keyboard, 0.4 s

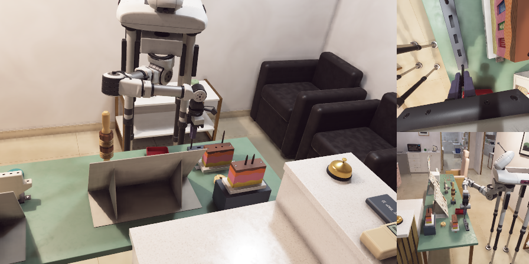R 89 964 1439, 0 100 0, 36 0 -93, 7. Base. Camera 1061, 7 55 83, 99 -12 0

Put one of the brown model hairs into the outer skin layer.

> d52 r71 s45 x7
